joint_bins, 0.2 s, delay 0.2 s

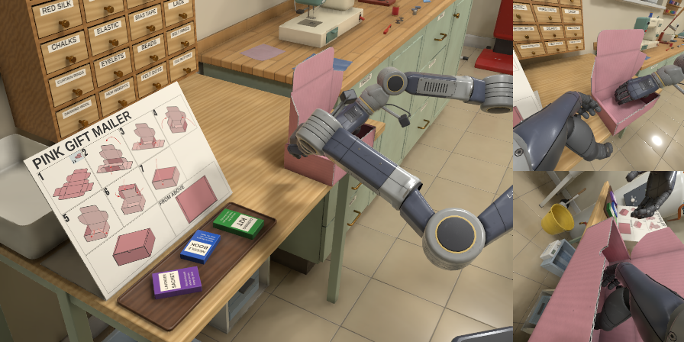R joints 15 61 -61 58 62 -51 -56, 672 -26 819, 44 -8 -89, 25 97 3, 62, tips 15 8 124, 21 85 125, 4 85 125, -12 86 122, -28 88 109. L joints 45 66 -57 65 93 -71 0, 605 185 931, -18 -60 -78, -94 33 -3, 63, tips 15 -8 124, 21 -85 126, 4 -86 125, -13 -86 122, -27 -88 109. Torso joints 496. Base. Camera 171 1157 1554, 45 -71 -54, -84 -54 0

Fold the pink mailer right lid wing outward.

128 132 130 131 129 121 131 179 128 128 128 127 127 128 128 128 128 128 128 128 128 128 128 128 133 120 145 110 132 130 165 128 128 128 128 128 128 128 128 128 128 128 128 128 128 128 128 128 128 128
